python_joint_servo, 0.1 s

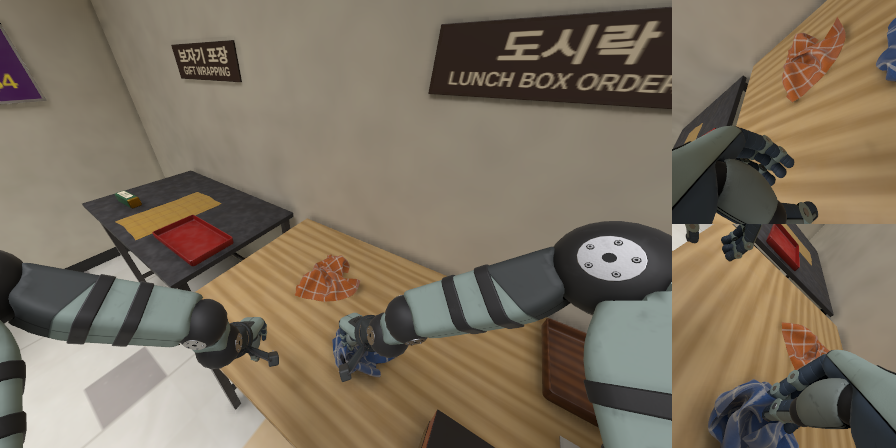R joints 127 9 43 118 27 19 -21, 460 -5 137, 0 0 -100, 85 53 0, 0, tips 13 36 106, 21 44 106, 4 44 106, -11 38 102. L joints 129 38 36 132 49 30 -4, 449 212 127, -1 0 -100, -100 -9 1, 37, tips 12 -15 104, 18 -64 106, 4 -63 105, -10 -64 102. Torso joints 743. Base. Camera 143 7 696, 83 5 -56, 7 -100 0
right.servo_j([2.225, 0.157, 0.751, 2.068, 0.468, 0.326, -0.369])
right.gripper.move(0.000)
right.move_thumb(0.013, 0.036, 0.106)
right.move_index(0.021, 0.044, 0.106)
right.move_middle(0.004, 0.044, 0.106)
right.move_ring(-0.011, 0.038, 0.102)
left.servo_j([2.259, 0.667, 0.636, 2.306, 0.854, 0.530, -0.069])
left.gripper.move(0.037)
left.move_thumb(0.012, -0.015, 0.104)
left.move_index(0.018, -0.064, 0.106)
left.move_middle(0.004, -0.063, 0.105)
left.move_ring(-0.010, -0.064, 0.102)
torso.move(0.743)
base.move(0.000, 0.000, 0.000)

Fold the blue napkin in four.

right.servo_j([2.179, 0.045, 0.791, 2.046, 0.491, 0.370, -0.304])
right.move_thumb(0.014, 0.054, 0.099)
right.move_index(0.017, 0.032, 0.101)
right.move_middle(0.004, 0.037, 0.103)
left.move_thumb(0.013, -0.014, 0.104)
left.move_index(0.018, -0.064, 0.105)
left.move_middle(0.004, -0.064, 0.105)
